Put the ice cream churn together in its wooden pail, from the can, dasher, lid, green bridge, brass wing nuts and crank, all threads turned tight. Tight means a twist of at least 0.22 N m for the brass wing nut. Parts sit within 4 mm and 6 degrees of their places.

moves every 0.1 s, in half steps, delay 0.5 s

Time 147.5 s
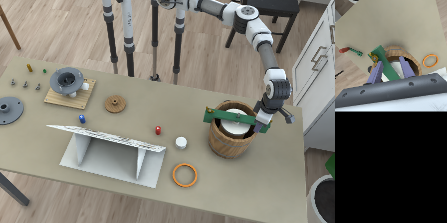C557 R605766406500600500451500413046e592713495

R541502485500472500500
R508506502
R478508521500494500500
R478504523
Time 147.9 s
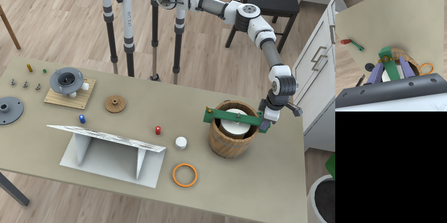C557 R612766409500600500472500404046e595713498

hold
hold
hold
R498502500
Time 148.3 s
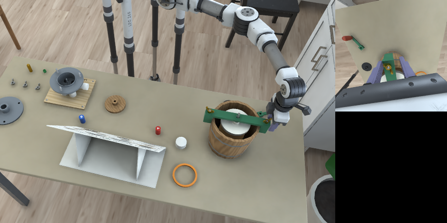C557 R617767409499600500487500401046e592714495

R498504500500500498463
hold
hold
hold
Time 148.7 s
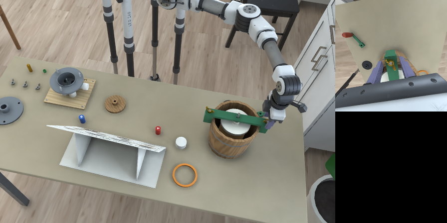C557 R614768411499600500488500401046e595714499

hold
hold
hold
hold
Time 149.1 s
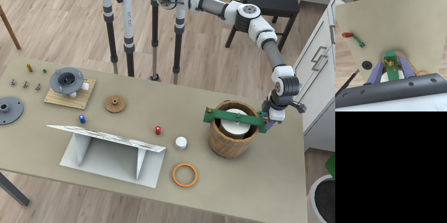C557 R614768411500600501488501401046e595714499

R500500500500508500500
R500500500500546500500
R498500500500586500500
R498500500500608500500
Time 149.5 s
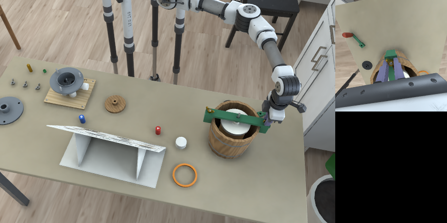C557 R614768411500600501488501401015e595714499

R498500500500614500500
R500500500502614500500
R500500500502614500500
R500500500500614500500
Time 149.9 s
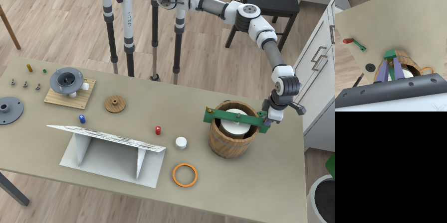C557 R614768411500600501467501406015e595714499

R498500500500608502500
R500500500500570500500
hold
R500500500500508500500
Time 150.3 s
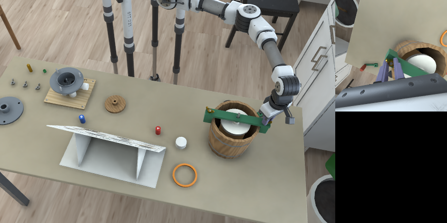C557 R614768411500600501409501459015e595714499

hold
hold
R499500498500502500530
hold
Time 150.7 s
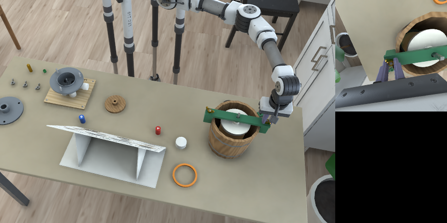C557 R614768411500600500401500517016e595715499

hold
hold
R500500500
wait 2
R500500500
hold
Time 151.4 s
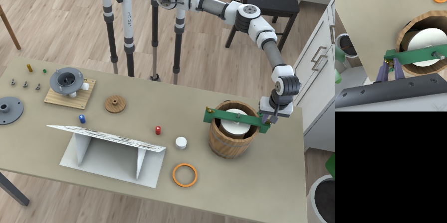C557 R614768411500600500402500518017e595715499

hold
R500484500
R503466503500500500510
R515454522
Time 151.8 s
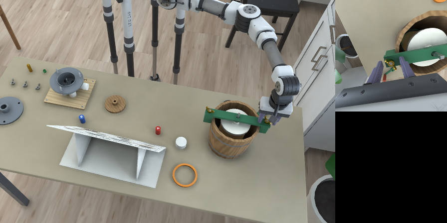C557 R614768411500600500402500519046e595715499

R530454547496502501500
R546470569491502502500
R559490585489502503500
R563504592489500503500
R561510592487502503500e535526608
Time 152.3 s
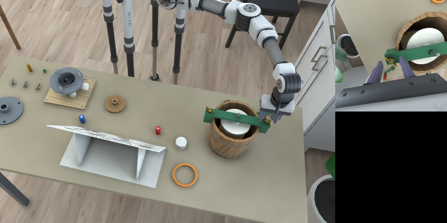C557 R615764411500600500402500519046e595713499

R560522589487502503500e526532601
R559538585487502503500
R553560577489502503500
R545574567487502503500
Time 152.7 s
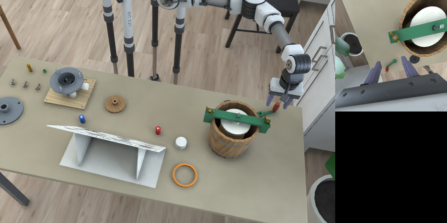C557 R625759426499600494402500520056e602710514

R537588557487500503500
R533594550487500503500
R527594540489502503500
R524586535491502504500
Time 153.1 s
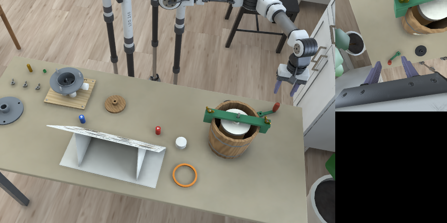C557 R637765445497599484402500521056e608716536

R518566527491500502500
R512546519494500500500
R506524510
hold
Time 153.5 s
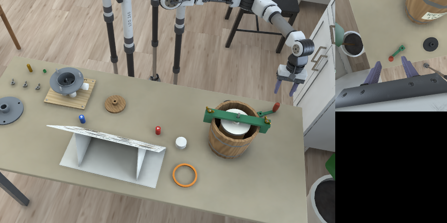C557 R645783456494597475402500522056e608728551

hold
hold
R499512496
R498526491
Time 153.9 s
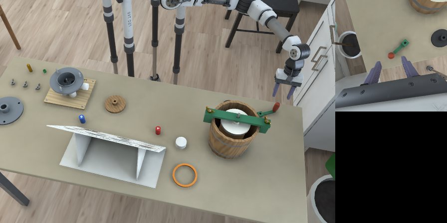C557 R648796461493595470403500523056e607738557

R497542489
R495550486
R497554487
R497552487
R497544489
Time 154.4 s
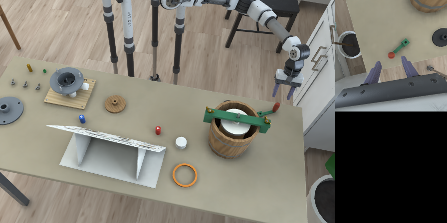C557 R648797461493595470403500523056e606739557

R498532491
R499518496
R500506498
hold
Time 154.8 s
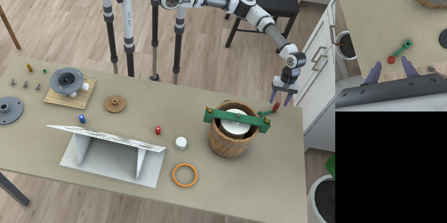C557 R648806458493595470403500523056e606743554

R500500500500500500460
R500500500500500500460
R500500500500500500460
hold
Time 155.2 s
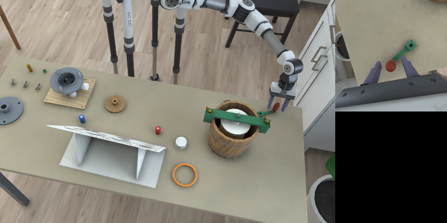C557 R647814457493595470403500523056e605747551

R500498500500500500461
hold
hold
R500500500
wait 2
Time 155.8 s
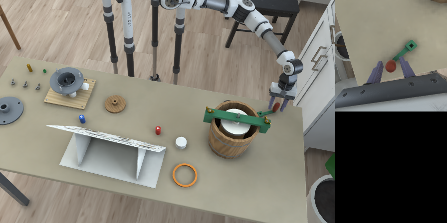C557 R647814457493595470403500523039e605747551

R500482500
R500462500
R502440500500494500500
R502426500500484500500
R502420500500474500500
R502424499500466502500e502472515
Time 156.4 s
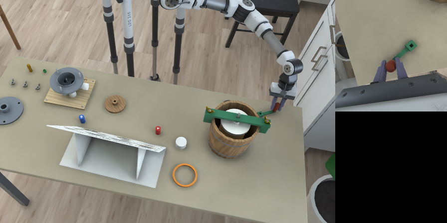C557 R647814457493595470403500523024e605747551

R502428499500462502500e503470513
R504426499500460500500e503464513
R504426501500460500500e503460511
R504426501500460500500
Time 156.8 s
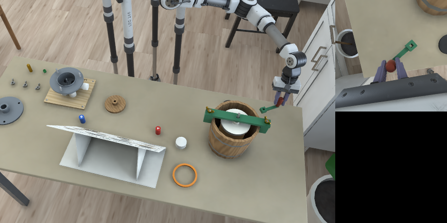C557 R648800457495595470401500515024e606741553

R502428500500462500500
R502426500500462500500
R498426500500460500500
R495428497500460500500
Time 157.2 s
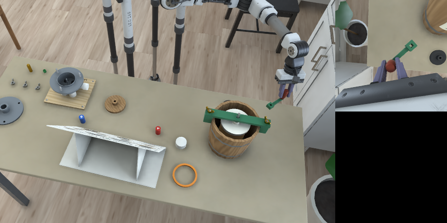C557 R648785456504595469401500488024e607734556

R485432492500460500500
R477434486500462500500
R464444481500462500500
R454454478500460500500
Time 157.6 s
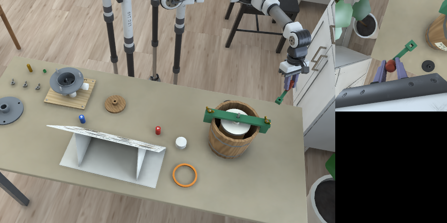C557 R649770457512595472408500460024e608725557

R447466474500460500500
R441476471500460502500
R438488468500460502500
R438494468500460500500
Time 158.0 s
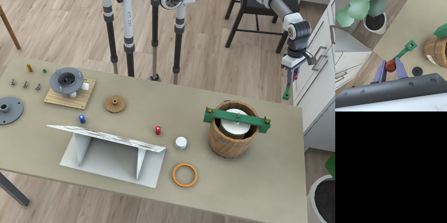C557 R645755455520595477423500436024e608715555

R437498470500462500500
R437500470500462500500
R436500469500460502500
R436500467500460500500
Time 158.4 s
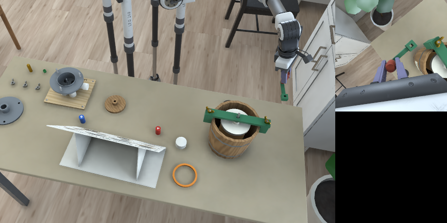C557 R634749449525595483445500417024e607708549

R436500469500460500500
R436500469500460500500e488498439
R436500469500460502500e486500434
R434500467500460502500e481490437
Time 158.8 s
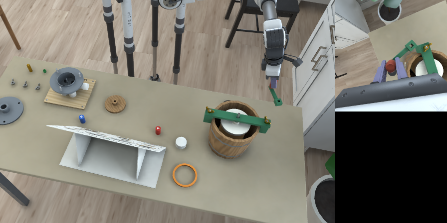C557 R621749443529595491470500405024e606704539

R434500469500462500500e474472440
R436498469500462500500e470466441
R436498469498460500500
R434500469498460500500
